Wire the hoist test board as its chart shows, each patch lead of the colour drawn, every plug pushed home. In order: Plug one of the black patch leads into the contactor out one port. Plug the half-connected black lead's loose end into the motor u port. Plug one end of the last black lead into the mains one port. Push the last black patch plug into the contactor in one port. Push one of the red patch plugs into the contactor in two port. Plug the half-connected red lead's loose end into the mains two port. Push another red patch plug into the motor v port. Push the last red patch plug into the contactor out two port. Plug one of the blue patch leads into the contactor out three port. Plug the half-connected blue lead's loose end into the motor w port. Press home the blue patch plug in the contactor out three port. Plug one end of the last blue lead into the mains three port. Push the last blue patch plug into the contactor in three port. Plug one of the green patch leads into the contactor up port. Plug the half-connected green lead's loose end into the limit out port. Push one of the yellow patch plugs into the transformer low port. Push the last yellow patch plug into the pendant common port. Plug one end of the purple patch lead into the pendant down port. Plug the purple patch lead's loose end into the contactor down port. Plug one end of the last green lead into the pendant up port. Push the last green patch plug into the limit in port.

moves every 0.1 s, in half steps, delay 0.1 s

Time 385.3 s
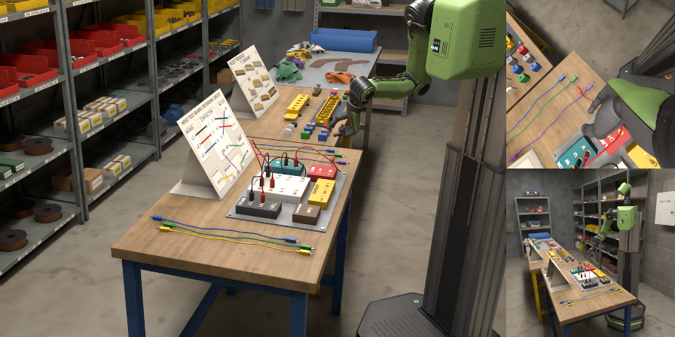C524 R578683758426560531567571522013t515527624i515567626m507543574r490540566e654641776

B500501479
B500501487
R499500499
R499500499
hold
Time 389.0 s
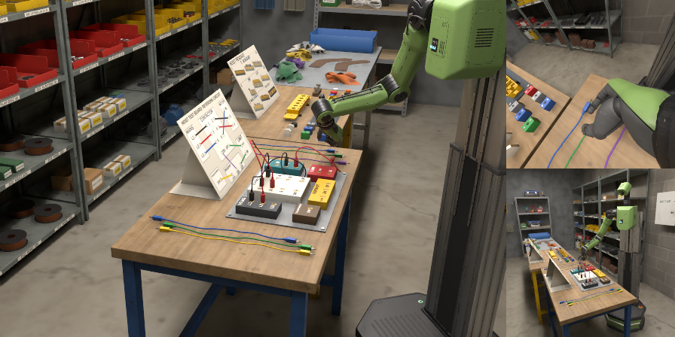C524 R572705796470567568593535507013t515527624i515567626m507543574r490540566e628646771

R495516529504522483500
R495516513502524484500
R496516498498524484500
R494516483496524484500
R492514469494522485500
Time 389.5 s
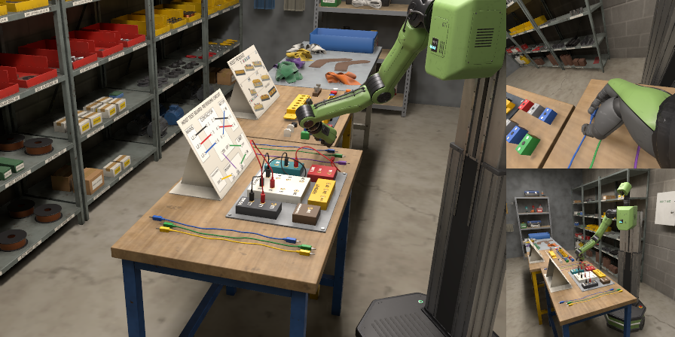C524 R572710801495568573597520487013t515527624i515567626m507543574r490540566e612645764

R488508449492522485500
R486504435490522483500
R485500427490520483500
R487496423490518481500
R493490424492516481500
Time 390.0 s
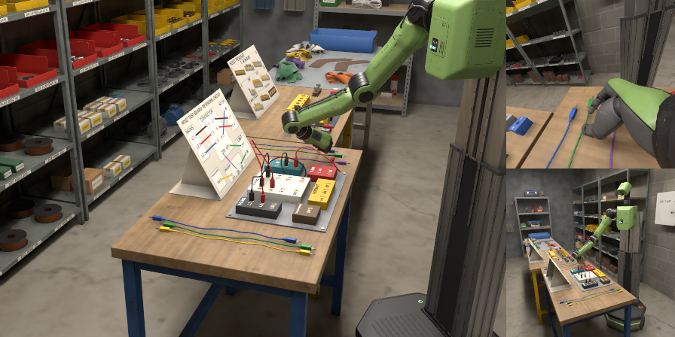C524 R570712786519572566595504468013t515527624i515567626m507543574r490540566e594640751

R500488430494514483500
R507488441496512482500
R512490452498510484500
R518496470501508488500
R522502483503504492500
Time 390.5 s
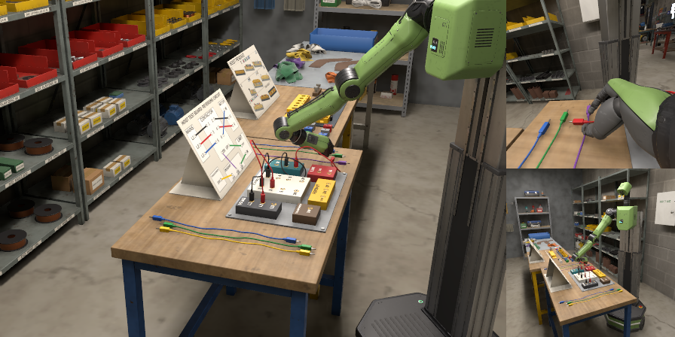C524 R572709770538570560590488458013t515527624i515567626m507543574r490540566e584635741

R520502496503502494500
R516504500503502496500
R508502501
hold
hold
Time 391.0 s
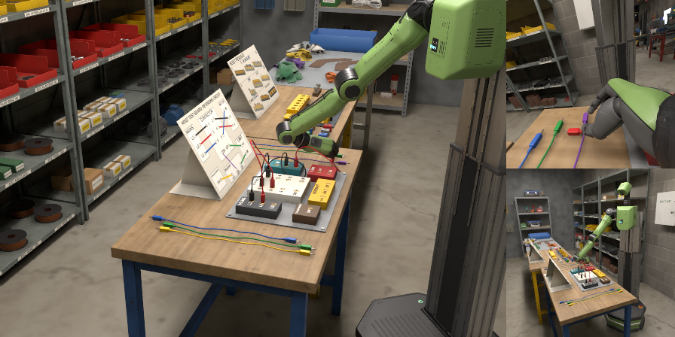C524 R576709769542567561588486456013t515527624i515567626m507543574r490540566e585636741

R500502504500500502500
R501504506500498504500
R501506510500498504500
R501508510500498504500
R501508510503496506500
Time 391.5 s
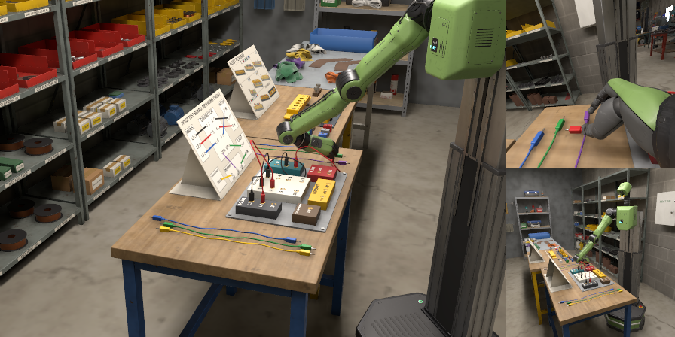C524 R576711771539568562589488456013t515527624i515567626m507543574r490540566e586637742

R501508510503496506500
R503508512503496506500
R504508514503496506500
R506510513501496506500
R505508511501496506500
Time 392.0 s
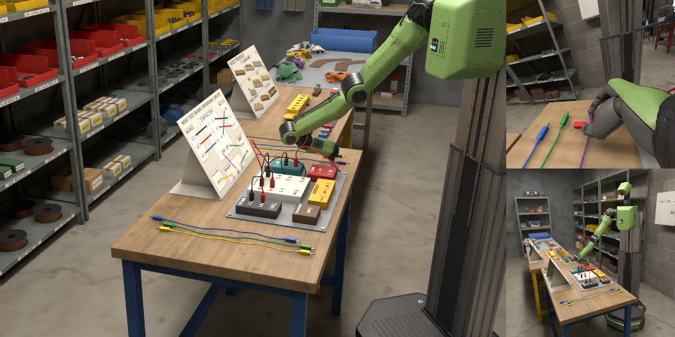C524 R577713774533569565591494460013t515527624i515567626m507543574r490540566e592641745

R505508511501496506500
R507508511503496506500
R507506509500496504500
R509506507500496502500
R507506507500496502500
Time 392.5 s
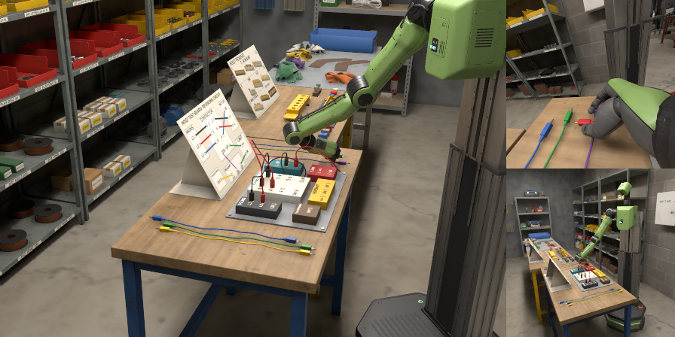C524 R578715777528569566593498463013t515527624i515567626m507543574r490540566e598644747

R509506507
R507504505
R508504503
R506506503500498500500
R504506502
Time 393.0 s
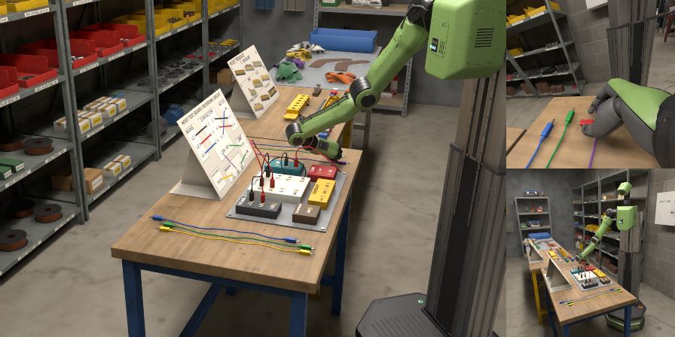C524 R580716778527569567593498464013t515527624i515567626m507543574r490540566e600645748

R502508502498498502500
R500508502498498502500
R500508502498498502500
R498506502498498502500
R500508502498498502500
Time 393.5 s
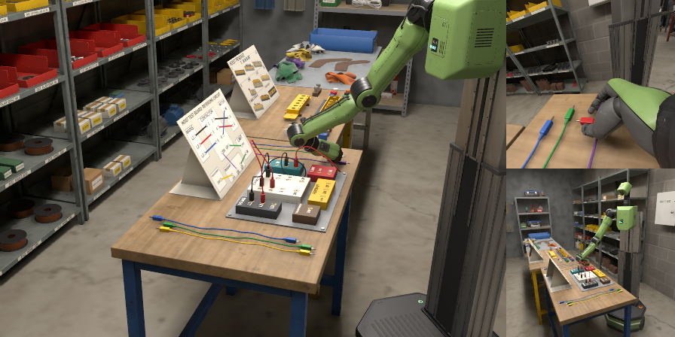C524 R580718779524571566594499466013t515527624i515567626m507543574r490540566e600645748

R500506502498498502500
R500506500
R500504500
R500502500498498500500
R500502500
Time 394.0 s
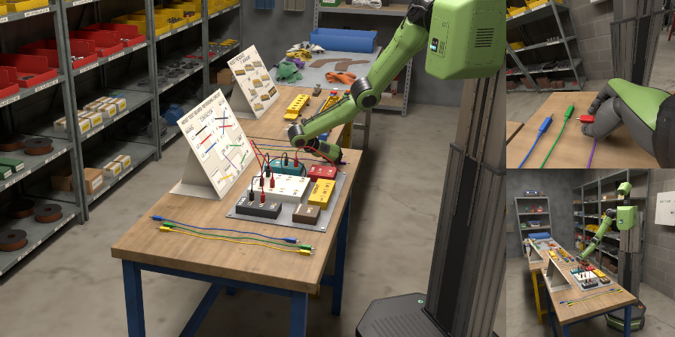C524 R580720779523572566595500467013t516527624i515567626m507543574r490540566e601645748

Rt499504500i500494500
R500502500
Rt499504500i500494500
Rt499504500i500493500
Rt499504500i500493500
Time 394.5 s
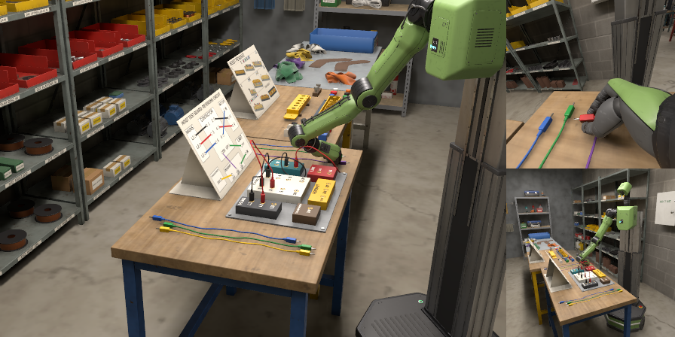C524 R580720779523572566595500468006t516531624i516561626m507543574r490540566e601645748

Rt499504500i501492499
Ri501492499
Rt500509497i502487496m500500499r500500499
Rt501518494i504479492m500500497r500500497
Rt502525491i505472488
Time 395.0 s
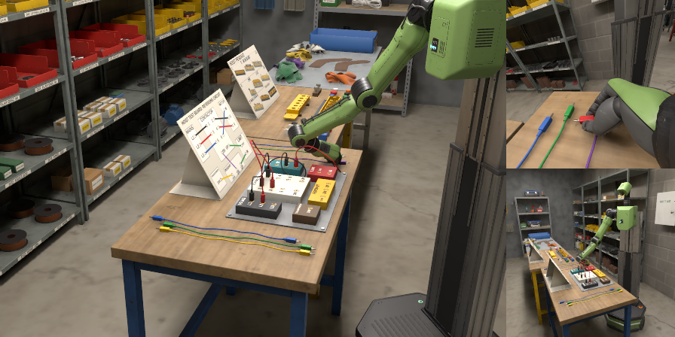C524 R580720779523572566595500468002t516533624i517556627m507543573r490540565e601645748

Rm500500497r500500497
R502500502502502500500m500500497r500500497
R504496502502502498500i503474488m500500497
R504492502502502496500t501525490m500500497r500500497
R504490500502504496500t501518494i503480492m500500497r500501497
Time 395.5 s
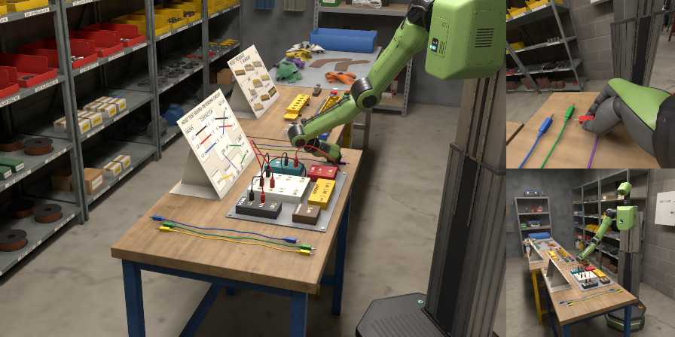C524 R581719779524571566594499467001t516533625i517555626m507544568r490540561e601645748

R502488498503504496500t500513496i502486495m500500497
R500486498504504498500m500500497r500501497
R496486498504504498500m500500497
R496488498502504498500m500501498r500501498
R492490497502504498500
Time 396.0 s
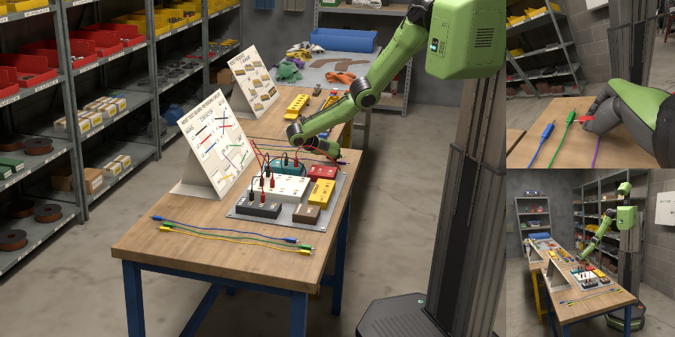C524 R580716779528569567593497463002t515533625i516556627m507544564r490542556e599644748

R492492497
R490492497502502500500
R491492495502504500500
R491492495
R491492495500504498500
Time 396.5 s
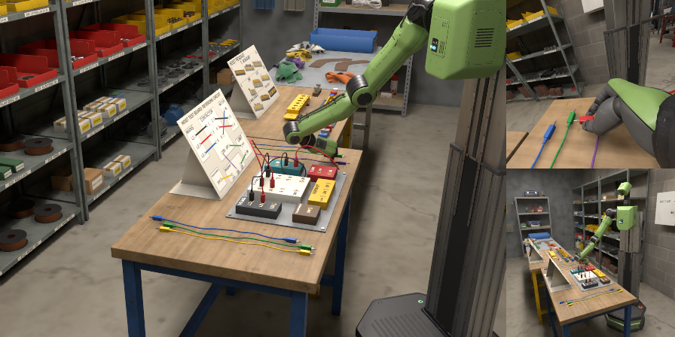C524 R578714778531568567592497461002t515533625i516556627m507544563r490542556e596643747

R491490495500504496500
R491488493500506496500
R493488493502506496500
R495486493502506496500
R495486491499506494500
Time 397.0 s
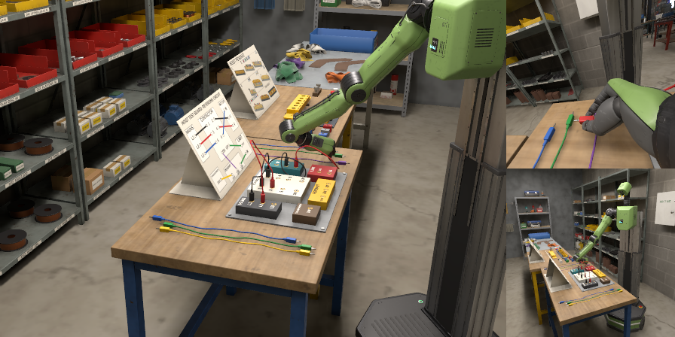C524 R576711776536566565590494456002t515533625i516556627m507544563r490542556e590639746

R495486491499506494500
R495486493499506494500
R497488494500504496500
R497490494500504496500
hold
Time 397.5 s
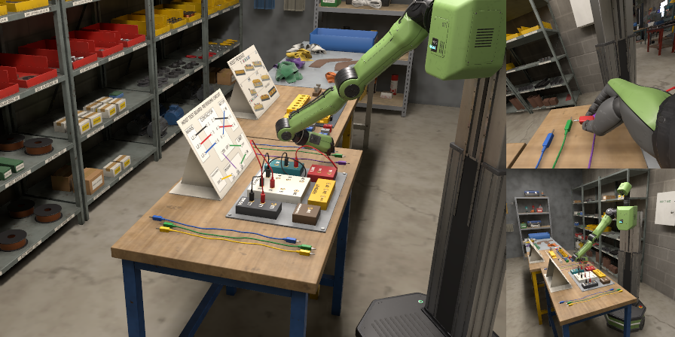C524 R576708774542565563587490452002t515533625i516556627m507544563r490542556e584635744

hold
hold
hold
R497504506502500504500
R496508515507498509500
R495512525510498515500
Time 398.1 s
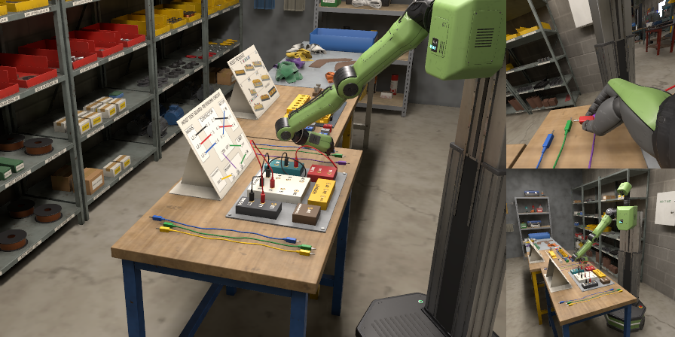C524 R575708775540565565587493452002t515533625i516556627m507544563r490542556e585635745

R495514529512496519500
R492512531515496520500
R494510531515496522500
R492508531515494524500
R494506531513494525500
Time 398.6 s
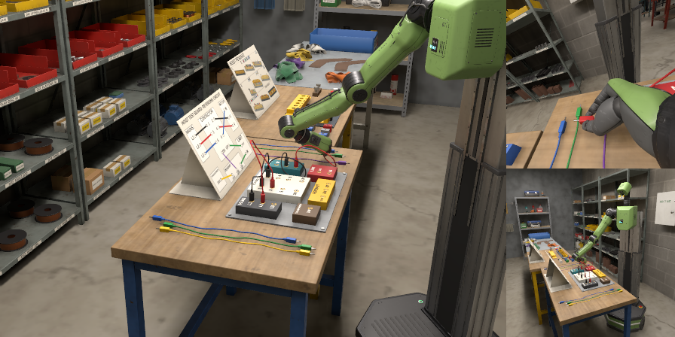C524 R573711784526562574588516456002t515533625i516556627m507545563r490542556e595641750

R493502529513494525500
R495500525513494525500
R497496523513494525500
R496494521511494525500
R498490516511492523500
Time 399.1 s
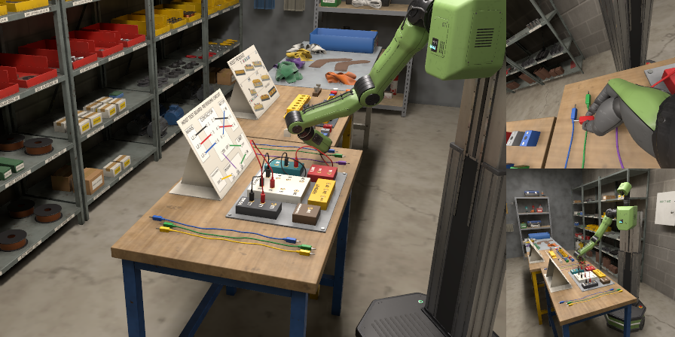C524 R570711791508557582584540464002t515533625i516556627m507545563r490542556e607646757

R499488512509492523500
R499486510509492525500
R501482508507492525500
R502480504507490523500
R504478500505490524500t501515496i502484495m500501499r500501500
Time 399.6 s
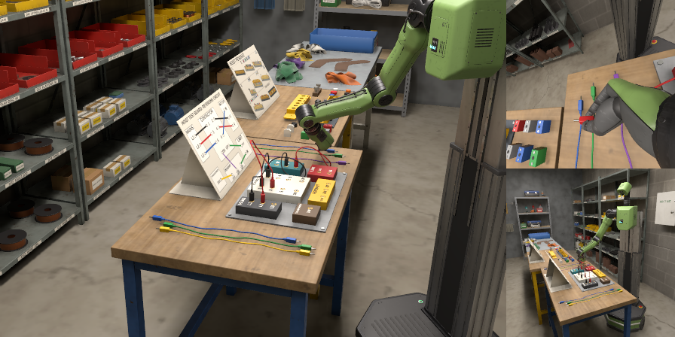C524 R569706793490551585576560473002t515533625i516556627m507545563r490542556e620647765

R503476496505490524500t501513496i502486495
R505472493503490524500
R508470487501490524500t501514496i503485495
R510470485501490524500t501516495i503484494
R512468480499490524500t501518494i503481493
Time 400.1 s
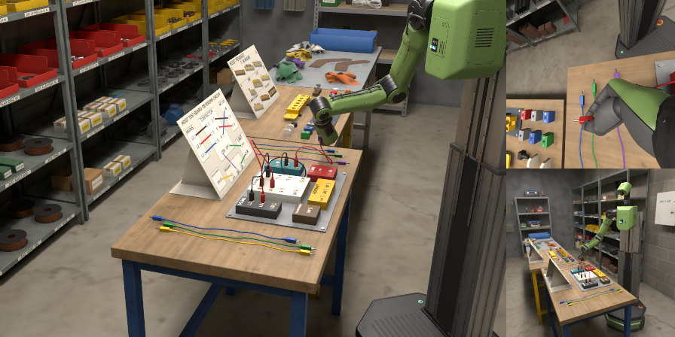C524 R570699790471545584562576481003t515533625i517556627m507545563r490543556e633646772

R513466476497488523500t501514496i502485495
R517464472496488521500t501515495i502484494
R517462472494488521500t501514496i502485495
R517464472494490519500
R515470476494492515500
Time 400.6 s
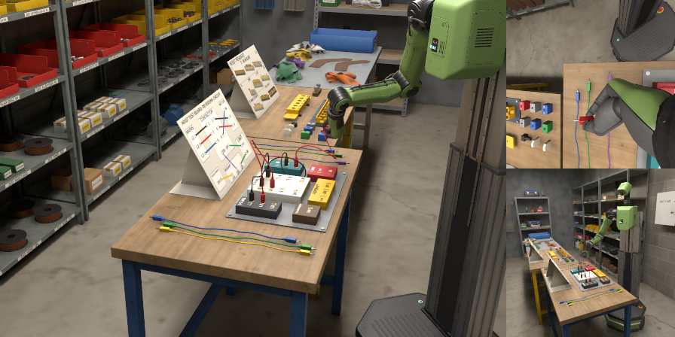C524 R574689783454541579548586483003t515533625i516556627m507545563r490543556e644642778

R514478480495494511500
R508484485497496506500
R503490492498498504500
R502496498
hold
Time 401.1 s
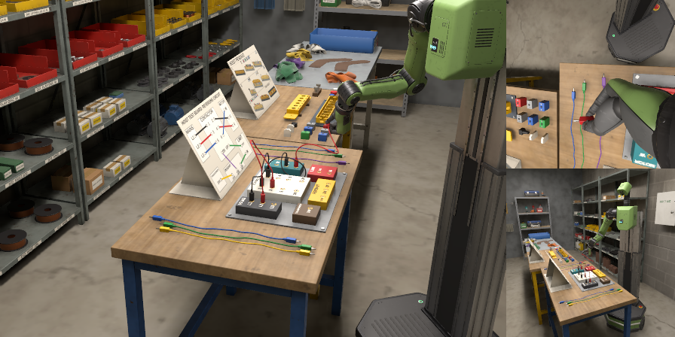C524 R576686780449541576544588482003t515533625i516556627m507545563r490543556e648640781

hold
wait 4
R500510500e500510500
R500526500e500526500
R500540500e500540498
R500544498e500544498
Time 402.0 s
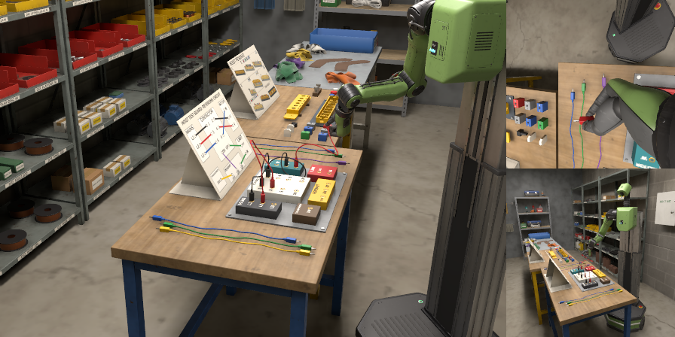C524 R576691780449541576544588482003t515533625i516556627m507545563r490543556e648645781

R500540498e500542498
R500526498e500528500
hold
hold
hold
